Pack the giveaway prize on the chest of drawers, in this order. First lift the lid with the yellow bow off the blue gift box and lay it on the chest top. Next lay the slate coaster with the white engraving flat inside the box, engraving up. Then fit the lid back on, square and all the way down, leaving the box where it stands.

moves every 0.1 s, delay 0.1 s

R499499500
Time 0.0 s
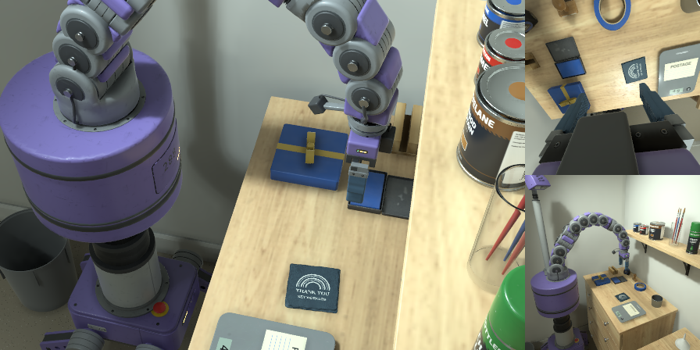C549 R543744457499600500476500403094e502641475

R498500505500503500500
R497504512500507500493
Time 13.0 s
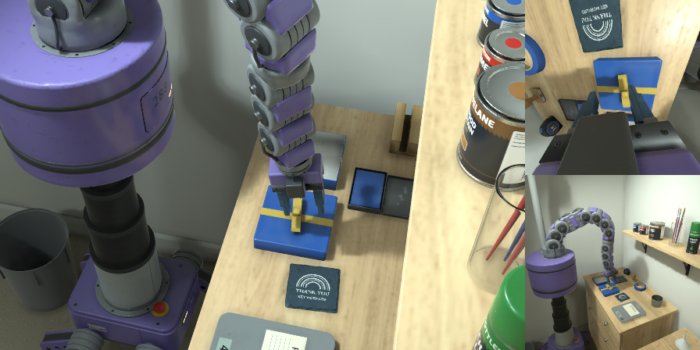C549 R522780467520598498402520508060e507659458

R511496472498501481506e449520461
R511496473498501481500e447522467
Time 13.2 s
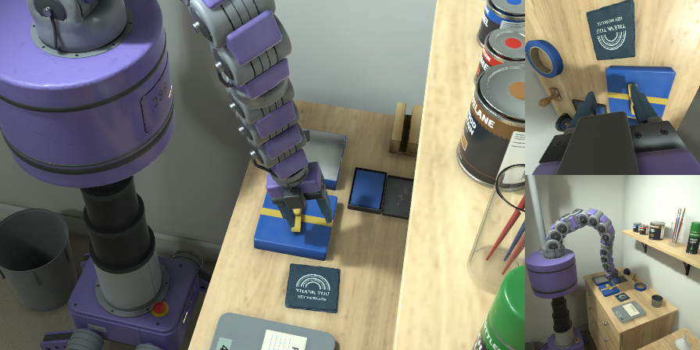C549 R525779461533594497406533508067e496662448

R511496473497501481506e452524475
R510496474497501481500e459524481
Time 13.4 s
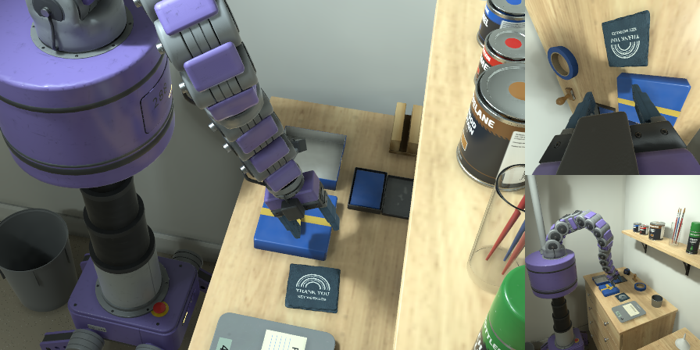C549 R528779455546588495412547509073e485667441

R510496473498501481506e468524484
R510495472498501481500e480519484
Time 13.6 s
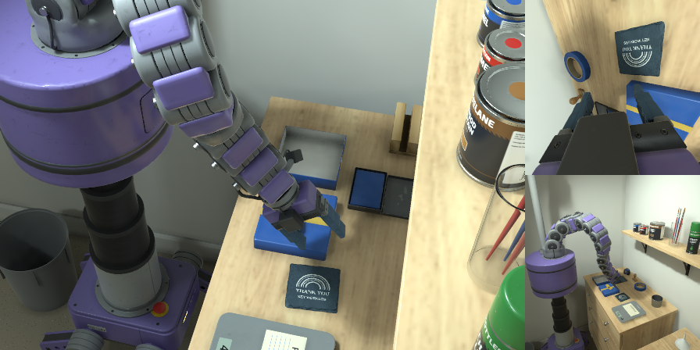C549 R530778449558581493419559508079e476672437

R510498473497501482506
R511504476498501482500
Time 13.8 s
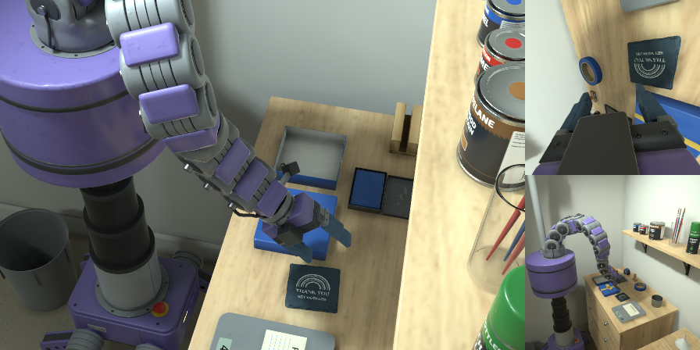C549 R533778442569572491428569508085e472676433

R509513481498501484500
R504525490499501490500
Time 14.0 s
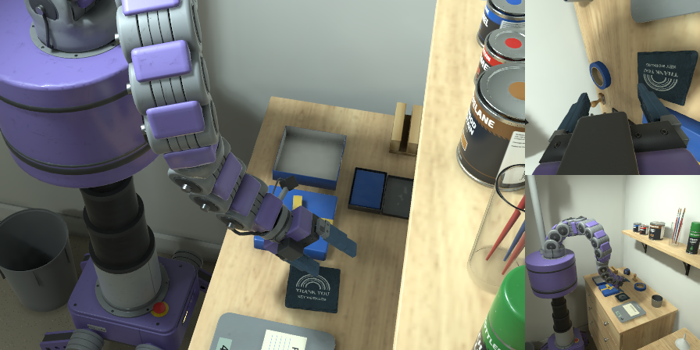C549 R535780437577563491438578507087e472681431

R502524498500501495500
R501512501
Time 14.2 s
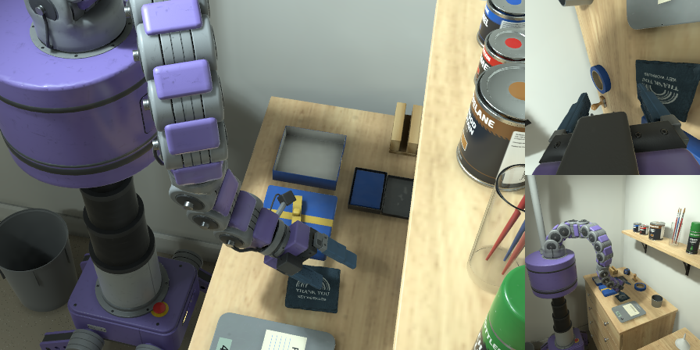C549 R536784435580559490442581508087e475689431

R498504502499500499500
hold
